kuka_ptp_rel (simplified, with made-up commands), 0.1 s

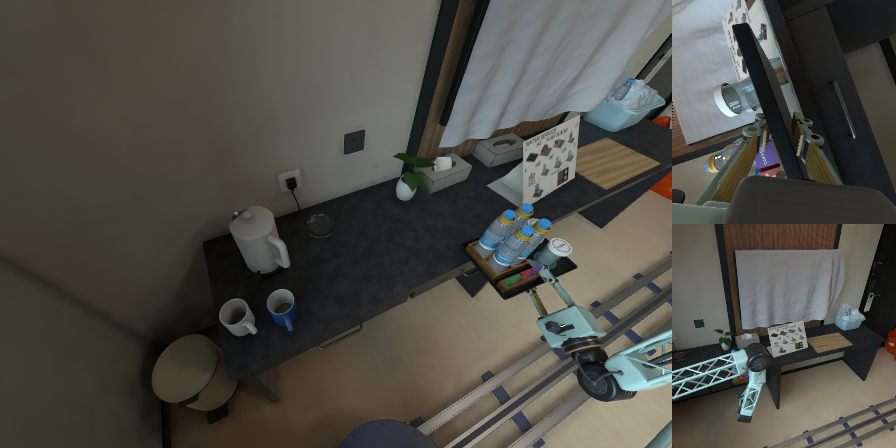R joints 34 78 119 111 96 -78, 765 -122 43, 83 55 -1, -27 39 -88, 33. Torso joints 124. Base. Camera 50 245 820, 58 30 -76, 46 -89 0

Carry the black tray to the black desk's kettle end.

PTP_REL {A1 -0.81, A2 0.58, A3 1.87, A4 0.38, A5 1.11, A6 -2.23}
GRIP(30.6)
